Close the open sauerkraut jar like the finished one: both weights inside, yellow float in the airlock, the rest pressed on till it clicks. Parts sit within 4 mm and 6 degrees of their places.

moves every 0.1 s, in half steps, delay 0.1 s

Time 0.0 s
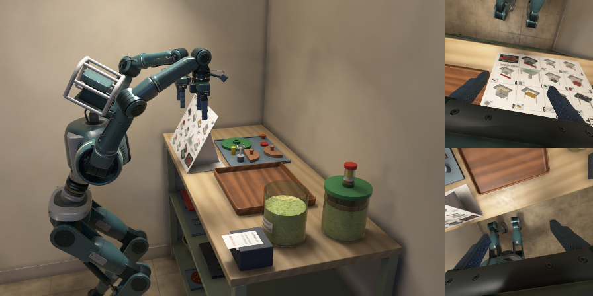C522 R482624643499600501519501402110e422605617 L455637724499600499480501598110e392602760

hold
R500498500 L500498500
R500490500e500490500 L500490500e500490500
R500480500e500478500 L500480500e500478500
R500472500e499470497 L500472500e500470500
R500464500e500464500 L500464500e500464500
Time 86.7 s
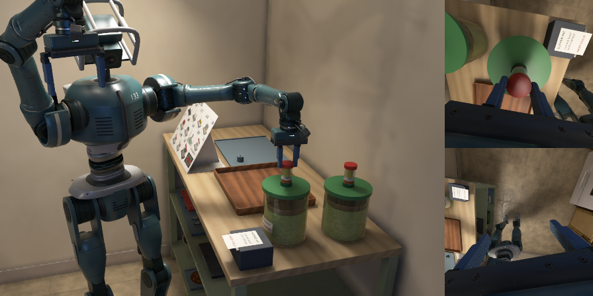C522 R416564499500600501422501437110e364544541 L556648576500600500402500480042e523601642

L497516501
hold
L500502500502500501500
hold
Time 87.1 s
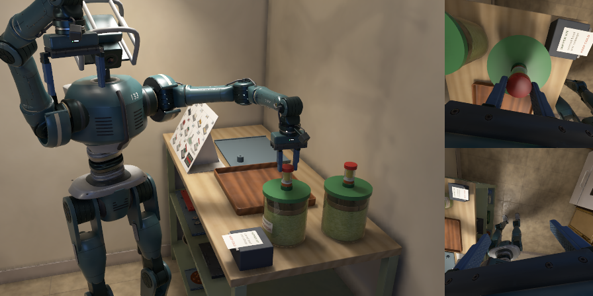C522 R416564499500600501422501437110e364544540 L556651576500600500402500480042e523602642

hold
L498500499500500500528
hold
hold
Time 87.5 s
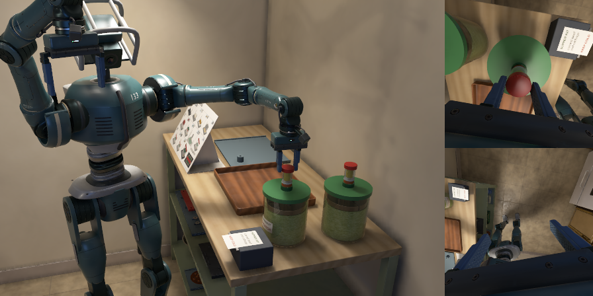C522 R415564499500600501422501437110e364544541 L556651576500600501402500480054e523602642

hold
hold
hold
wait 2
L502518501
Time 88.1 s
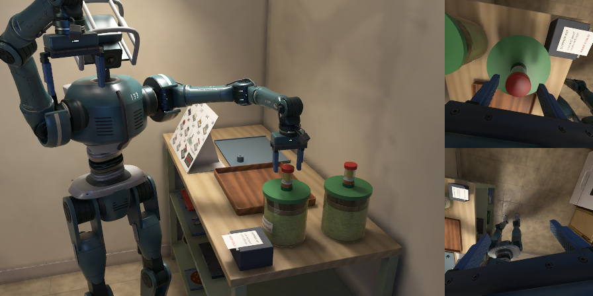C522 R415564499500600501422501437110e364544541 L556651576500600500402500480070e523602642

L503540503
L503560503
L502570501497500501500
L500558500
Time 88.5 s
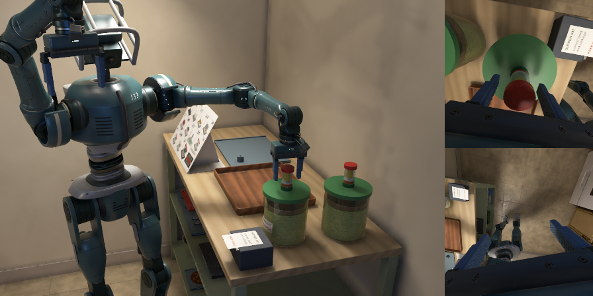C522 R415564499500600501422501437110e364544541 L556662576500600500402500480070e523607643

L500538500
L500524500
L500518500
L500520500
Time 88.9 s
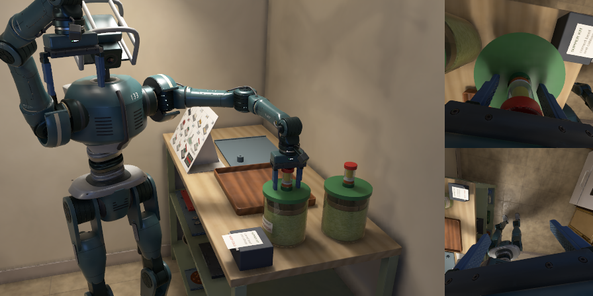C522 R415564499500600501422501437110e364544540 L556667576500600499402500480070e523609643

L500528500
L500534500
L500538500
L500540500
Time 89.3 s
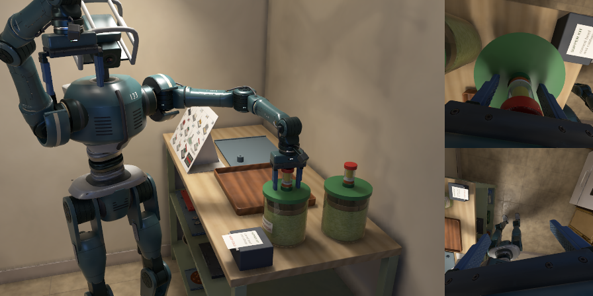C522 R415564499501600501422501437110e364544540 L556668576500600499402500480070e523609643

hold
hold
L500520500
L500498500
L500462500
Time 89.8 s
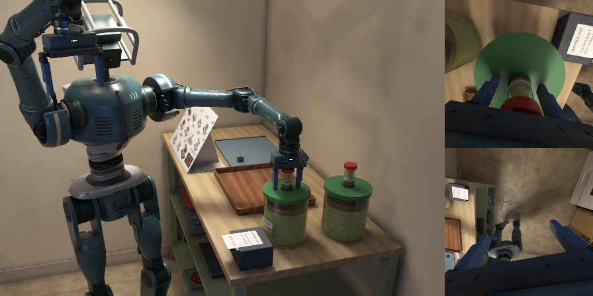C522 R415564499500600501422501437110e364544541 L556668576499600500402499480070e523609643

L500422500
L498404499e496452499
L496410501e497458497
L488430505e498472508
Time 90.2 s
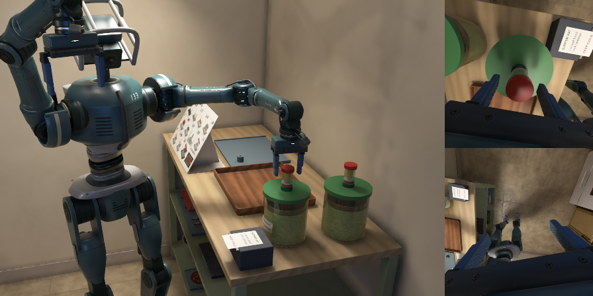C522 R415564499500600501422501437110e364544541 L556649576500600499402500480070e523601643

L475452511
L452464520
L428468527
L416474532
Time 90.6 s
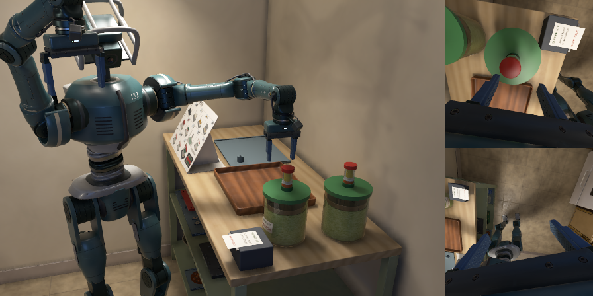C522 R415564499500600501422501437110e364544540 L546640580500600499402500480070e523598650

L418478533
L435484525
L455488517
L476494509
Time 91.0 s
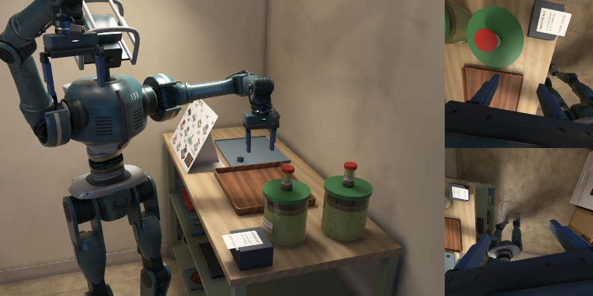C522 R415564499500600501422501437110e364544540 L531636585500600499402500480070e523597658

hold
hold
hold
hold
hold
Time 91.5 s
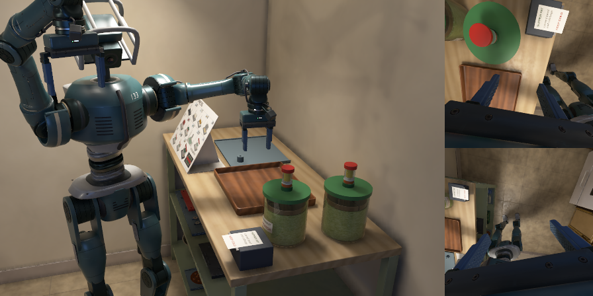C522 R415564499500600501422501437110e364544540 L530636586500600499402500480070e523597658

L499502497
hold
hold
hold
hold
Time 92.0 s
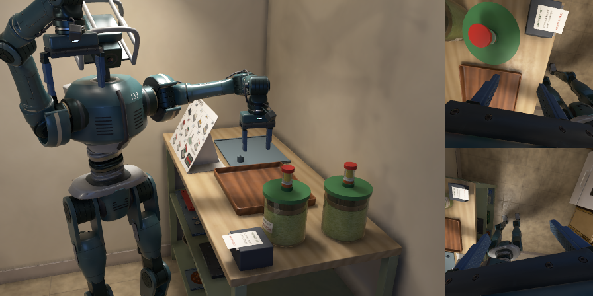C522 R415564499500600501422501437110e364544540 L530636586500600500402500480070e523597658

hold
hold
hold
hold
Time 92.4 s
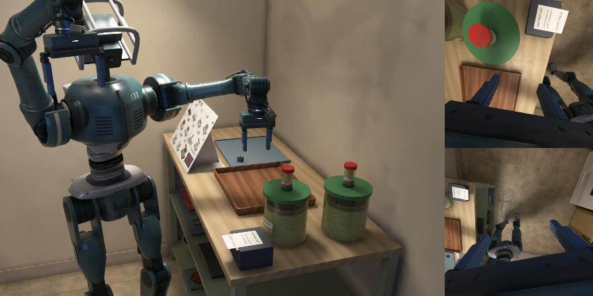C522 R415564499500600501422501437110e364544540 L530636586500600499402500480070e523597658

hold
hold
hold
hold
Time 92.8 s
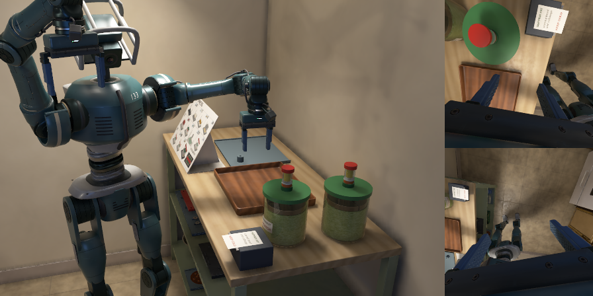C522 R415564499500600501422501437110e364544540 L530636586500600499402500480070e523597658

done
